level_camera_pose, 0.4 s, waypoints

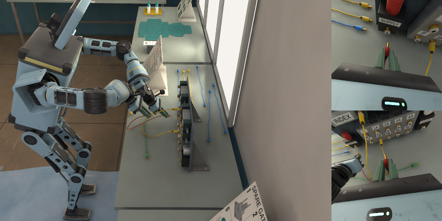R -80 1033 1320, 65 76 -2, -3 0 -100, 12. L 18 1158 1481, 65 76 1, 1 0 -100, 12. Base. Camera 1218, 1 61 80, 100 -1 0
R480758580565576498497500400012 L505789620565576501501500400012 B500500500

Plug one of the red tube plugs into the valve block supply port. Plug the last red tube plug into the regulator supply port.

R480760580565576500500500400000 L505790621565576501501500400000
